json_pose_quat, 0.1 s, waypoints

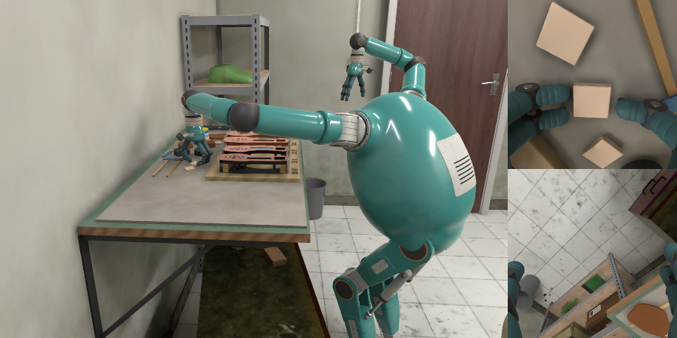R 372 -279 192, 0 0 -100, 0 100 0, 126, tips 0 -75 146, 12 74 147, -12 74 147. L 531 495 11, 0 1 -100, 98 18 0, 38, tips 0 28 130, 12 -27 131, -12 -27 131. Base. Camera -618 1293 466, 69 -65 -33, -69 -72 -1
{"right": {"position": [0.372, -0.279, 0.192], "rotation": [0.000, 0.001, 1.000, 0.001], "gripper": 0.126, "thumb": [0.000, -0.075, 0.146], "index": [0.012, 0.074, 0.147], "middle": [-0.012, 0.074, 0.147]}, "left": {"position": [0.531, 0.495, 0.011], "rotation": [0.002, -0.640, -0.769, -0.002], "gripper": 0.038, "thumb": [0.000, 0.028, 0.130], "index": [0.012, -0.027, 0.131], "middle": [-0.012, -0.027, 0.131]}, "base": [0.000, 0.000, 0.000]}

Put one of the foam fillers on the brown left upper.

{"left": {"position": [0.531, 0.495, 0.010], "rotation": [-0.002, -0.636, -0.771, 0.000], "gripper": 0.027, "thumb": [0.000, 0.024, 0.130], "index": [0.012, -0.020, 0.131], "middle": [-0.012, -0.020, 0.131]}}
